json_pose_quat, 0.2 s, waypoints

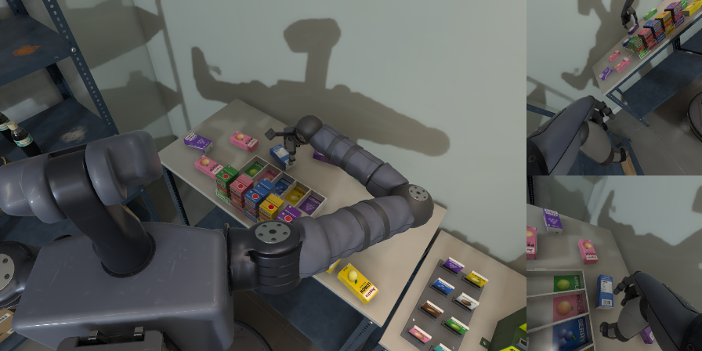R 539 -326 110, -1 5 -100, 100 8 0, 37, tips 15 11 124, 15 83 125, 7 44 74, -10 40 65, -21 38 57. L 380 338 180, 0 0 -100, -67 74 0, 37, tips 15 -11 124, 15 -83 125, 6 -43 74, -10 -40 66, -22 -39 59. Camera -191 -190 877, 64 -4 -77, -8 -100 -1
{"right": {"position": [0.539, -0.326, 0.110], "rotation": [0.019, -0.679, -0.734, -0.015], "gripper": 0.037, "thumb": [0.015, 0.011, 0.124], "index": [0.015, 0.083, 0.125], "middle": [0.007, 0.044, 0.074], "ring": [-0.010, 0.040, 0.065], "little": [-0.021, 0.038, 0.057]}, "left": {"position": [0.380, 0.338, 0.180], "rotation": [0.001, -0.359, 0.933, -0.001], "gripper": 0.037, "thumb": [0.015, -0.011, 0.124], "index": [0.015, -0.083, 0.125], "middle": [0.006, -0.043, 0.074], "ring": [-0.010, -0.040, 0.066], "little": [-0.022, -0.039, 0.059]}}

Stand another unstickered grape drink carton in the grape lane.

{"right": {"position": [0.571, -0.374, 0.096], "rotation": [0.008, -0.766, -0.643, -0.012], "gripper": 0.038, "middle": [0.007, 0.044, 0.073], "little": [-0.021, 0.038, 0.058]}, "left": {"rotation": [0.000, -0.360, 0.933, -0.001], "middle": [0.006, -0.044, 0.073], "ring": [-0.010, -0.041, 0.065], "little": [-0.021, -0.039, 0.058]}}
